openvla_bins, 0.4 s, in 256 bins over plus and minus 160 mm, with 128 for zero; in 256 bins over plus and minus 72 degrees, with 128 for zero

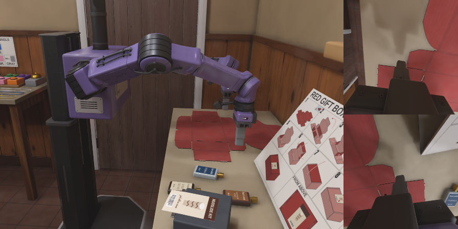R 243 98 966, -2 94 34, -7 34 -94, 0. L 266 -35 1332, -2 94 34, -6 34 -94, 0. Base. Camera 1245, 2 -94 -34

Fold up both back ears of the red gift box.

127 149 138 128 127 128 0 128 150 133 128 128 128 0 128 128 128
